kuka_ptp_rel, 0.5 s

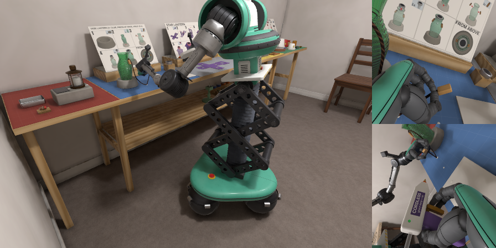R joints 31 45 -12 76 118 -103 20, 425 -247 889, -71 70 -4, 64 63 -45, 49, tips 15 15 124, 24 79 126, 7 79 126, -10 41 62, -21 39 56. L joints 37 30 -37 91 74 -35 34, 581 7 833, -6 -88 -47, -100 7 -1, 0, tips 18 -39 107, 19 -52 108, 7 -45 63, -10 -43 56, -22 -42 51. Torso joints 204. Base. Camera -222 1031 1151, 41 -77 -49, -88 -47 0

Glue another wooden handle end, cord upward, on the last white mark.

R: PTP_REL {A1 -0.22, A2 0.11, A3 0.14, A4 0.12, A5 0.11, A6 -0.02, A7 -0.09}
R: GRIP(33.7)
L: PTP_REL {A1 0.51, A2 -0.17, A3 -0.21, A4 1.33, A5 -2.44, A6 -0.69, A7 3.24}
L: SET_thumb({thumb_x 0.0, thumb_y -1.2, thumb_z -1.5})
L: SET_index({index_x 0.0, index_y 1.5, index_z -1.5})
